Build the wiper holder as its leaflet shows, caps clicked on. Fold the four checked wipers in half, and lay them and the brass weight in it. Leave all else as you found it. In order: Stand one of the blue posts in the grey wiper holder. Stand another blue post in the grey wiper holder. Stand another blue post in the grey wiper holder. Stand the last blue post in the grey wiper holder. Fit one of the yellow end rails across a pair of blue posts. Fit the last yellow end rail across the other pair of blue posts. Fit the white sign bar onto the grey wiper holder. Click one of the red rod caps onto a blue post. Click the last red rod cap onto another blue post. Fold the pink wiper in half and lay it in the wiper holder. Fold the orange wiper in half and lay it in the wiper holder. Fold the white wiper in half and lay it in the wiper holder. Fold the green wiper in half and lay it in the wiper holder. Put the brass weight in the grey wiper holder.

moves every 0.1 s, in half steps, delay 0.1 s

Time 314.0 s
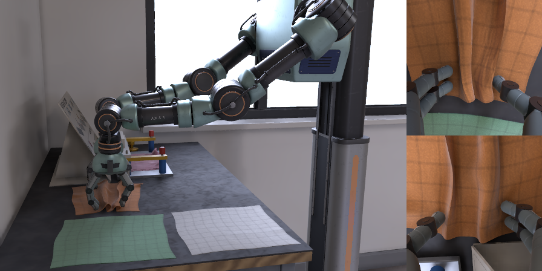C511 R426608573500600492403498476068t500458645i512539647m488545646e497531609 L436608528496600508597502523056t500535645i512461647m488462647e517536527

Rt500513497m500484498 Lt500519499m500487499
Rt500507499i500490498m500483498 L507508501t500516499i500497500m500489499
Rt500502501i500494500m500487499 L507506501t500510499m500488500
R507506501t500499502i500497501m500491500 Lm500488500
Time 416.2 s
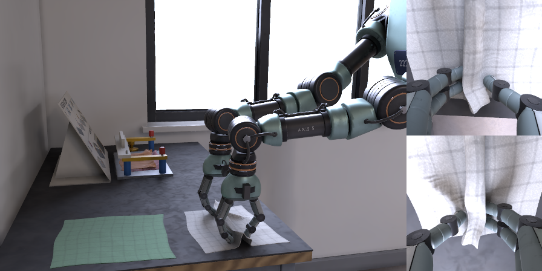C511 R510607519499600494402498478020t500482646i512518647m488519647e583532553 L520607477497600505598502522022t500520645i512482647m488479646e600531473

Rt500506500i500494500m500494500 Lt500495500i500506500m500504500
Rt500506499i500494499m500493499 Lt500495500i500505500m500504500
Rt500506499i500494499m500493499 Lt500495500i500506500m500504500
Rt500506500i500494500m500493500 Lt500495500i500506500m500504500
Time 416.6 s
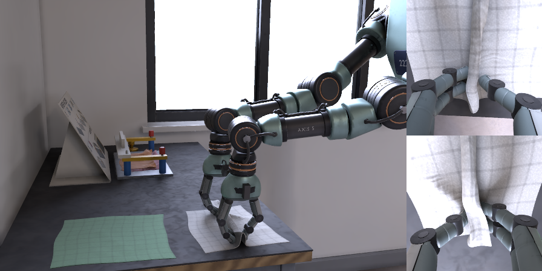C511 R510607518499600494402498478007t500489646i512512647m488514647e583532553 L520607477497600505598502522011t500514645i512489647m488483646e600531473

Rt500505500m500494500 Lt500495500i500506500m500504500
Rt500505500i500495500m500494500 Lt500495500i500506499m500504500
Rt500507499i500493499m500493499 Lt500495500i500507499m500504500
Rt500502499m500497499 L503498500t500494500i500507499m500504500
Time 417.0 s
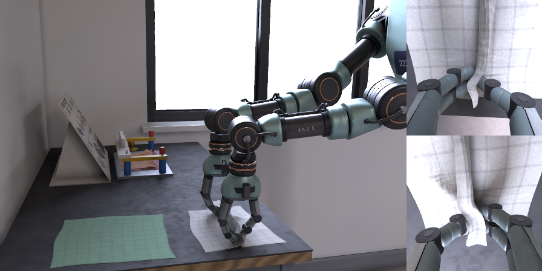C511 R510607518499600494402498478000t500492647i512508648m488509648e583532553 L520607477497600505598502522002t500509646i512493648m488488646e600531473

Rt500505498i500496498m500495498 Lt500495499m500505500
Rt500510496i500493497m500491497 Lt500498499i500503498m500505500
Rt500514493i500490495m500488495 Lm500506500
Rt500516493i500488495m500487495 Lm500506499
